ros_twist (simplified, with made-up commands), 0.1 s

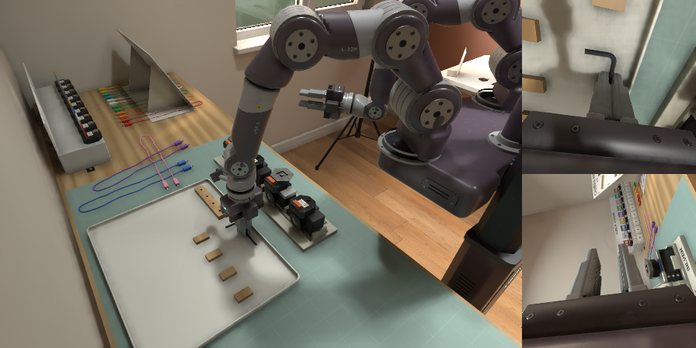R 479 132 195, 79 61 -1, -1 0 -100, 26. L 250 504 16, 0 -1 -100, 3 -100 1, 5. Base. Camera -256 793 657, 65 -44 -62, -56 -83 0

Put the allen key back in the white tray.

right_twist: {linear: {x: 0.000, y: 0.000, z: 0.000}, angular: {x: 0.00, y: 0.00, z: 0.00}}
right_gripper: {position: 0.026}
left_twist: {linear: {x: -0.005, y: -0.002, z: -0.002}, angular: {x: 0.00, y: 0.00, z: 0.00}}
left_gripper: {position: 0.020}
cmd_vel: {linear: {x: 0.000, y: 0.000}, angular: {z: 0.00}}
